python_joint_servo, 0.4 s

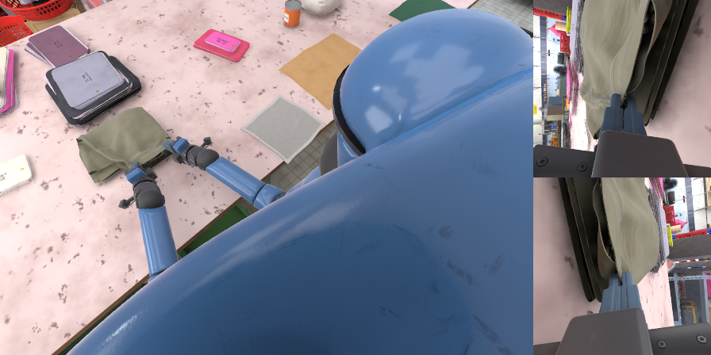R joints -12 6 83 17 -19 -103, 662 -74 62, 90 28 -33, 34 0 94, 3. L joints -20 8 81 -33 -27 -51, 665 61 58, 92 -7 -39, -39 -2 -92, 6. Torso joints 624. Base. Head -43 66. Camera 74 -41 778, 30 -28 -91, -68 -73 0
right.servo_j([-0.203, 0.099, 1.444, 0.301, -0.325, -1.791])
right.gripper.move(0.003)
left.servo_j([-0.349, 0.142, 1.417, -0.572, -0.470, -0.889])
left.gripper.move(0.006)
torso.move(0.624)
base.move(0.000, 0.000, 0.000)
head.move(-0.751, 1.152)

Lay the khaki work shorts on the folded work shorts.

right.servo_j([-0.202, 0.101, 1.406, 0.362, -0.274, -1.856])
right.gripper.move(0.000)
left.servo_j([-0.351, 0.142, 1.381, -0.655, -0.423, -0.806])
left.gripper.move(0.000)
